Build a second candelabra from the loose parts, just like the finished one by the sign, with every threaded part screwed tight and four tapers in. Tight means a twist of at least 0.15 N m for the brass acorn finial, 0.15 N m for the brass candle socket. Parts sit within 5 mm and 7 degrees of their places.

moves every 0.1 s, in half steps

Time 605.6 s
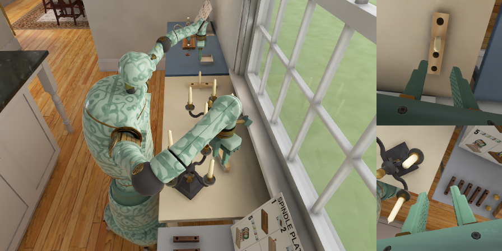C543 R528665381499600501561501421034e475642346 L524703637500600500505500600034e465660597

L500590511
L501568503
L500544500
L500520500
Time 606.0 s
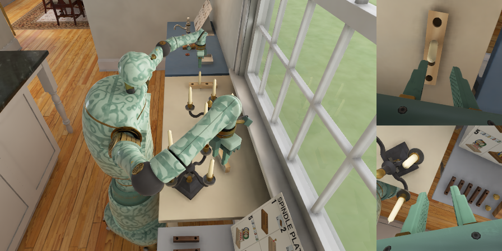C543 R528665381499600501561501421034e475642346 L524718639500600500503500600034e463667599

hold
hold
hold
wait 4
L500506494
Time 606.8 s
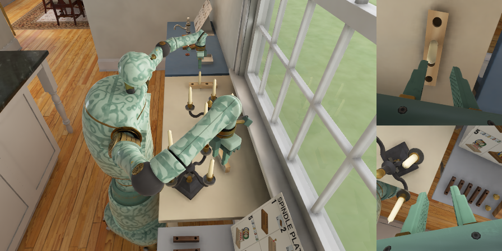C543 R528665381499600501561501421034e475642346 L524719639500600500503500600034e463667599

L503516486
L502532484
L501548486
L502558490
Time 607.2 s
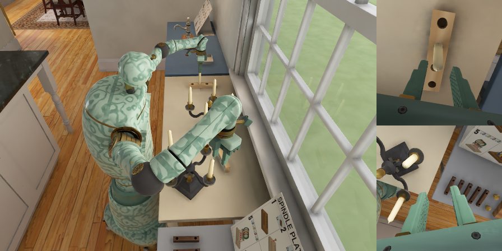C543 R528665381499600501561501421034e475642346 L525727635500600500503500600034e461670600

L501560496
L498556499
L498548499
L498532499
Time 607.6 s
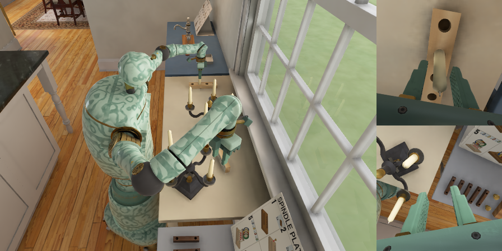C543 R528665381499600501561501421034e475642346 L525739635500600500503500600034e462675600

L500518500
hold
hold
hold
L498500499500500500480
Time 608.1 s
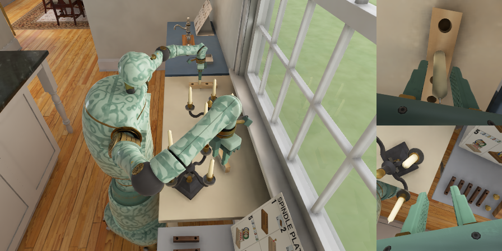C543 R528665381499600501561501421034e475642346 L525740635500600500503500600034e462675600

hold
hold
hold
L498494499
